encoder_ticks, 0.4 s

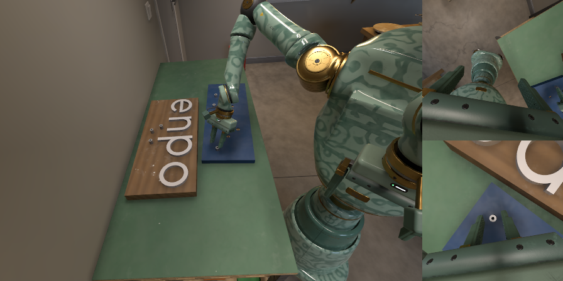R joints 52 120 -101 132 54 -24 45, 208 -494 69, 38 0 -92, -2 -100 -1, 35. L joints 125 11 -95 104 -93 102 -122, 348 -17 333, 0 0 -100, 0 -100 0, 110. Torso joints 381. Base. Camera 635 -99 698, -49 -49 -73, -66 75 -6
2643,3419,898,3552,2665,1779,2561,35,3471,2171,970,3227,994,3209,665,110,381,0,0,2048

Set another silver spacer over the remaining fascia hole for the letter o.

2371,3421,1153,3433,3044,1903,2258,35,3472,2172,971,3228,994,3209,665,110,380,0,0,2048
